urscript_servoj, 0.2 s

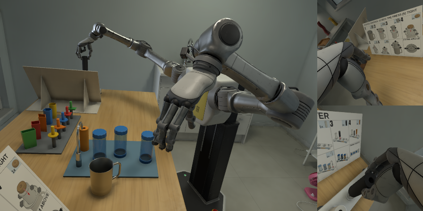R joints 79 92 -56 73 97 -74 2, 638 -659 285, -1 0 -100, 100 -1 -1, 31, tips 15 26 134, 26 73 135, 6 73 135, -11 47 60. L joints 85 93 -53 93 81 -91 44, 612 564 365, 0 0 -100, -91 -42 0, 104, tips 9 10 133, 25 -112 135, 6 -113 135, -11 -113 131. Torso joints 625. Base. Camera 856 915 601, -44 -81 -39, -89 44 10
servoj([1.3708, 1.6132, -0.9819, 1.2706, 1.6945, -1.2957, 0.0389]) # right
rq_move(178) # right
set_thumb([0.015, 0.026, 0.134]) # right
set_index([0.026, 0.073, 0.135]) # right
set_middle([0.006, 0.073, 0.135]) # right
set_ring([-0.011, 0.047, 0.060]) # right
servoj([1.4894, 1.6172, -0.9179, 1.6158, 1.4113, -1.5870, 0.7693]) # left
rq_move(0) # left
set_thumb([0.009, 0.010, 0.133]) # left
set_index([0.025, -0.112, 0.135]) # left
set_middle([0.006, -0.113, 0.135]) # left
set_ring([-0.011, -0.113, 0.131]) # left
set_torso([0.625])
set_base([0.000, 0.000, 0.0000])

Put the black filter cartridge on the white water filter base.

servoj([1.3725, 1.6287, -0.9786, 1.2954, 1.6962, -1.2972, 0.0512]) # right
rq_move(215) # right
set_thumb([0.011, 0.044, 0.129]) # right
set_index([0.025, 0.065, 0.133]) # right
set_middle([0.006, 0.065, 0.132]) # right
set_ring([-0.011, 0.046, 0.061]) # right
servoj([1.4851, 1.6333, -0.9141, 1.6236, 1.4194, -1.5821, 0.7667]) # left
set_base([0.024, -0.027, -0.0005])
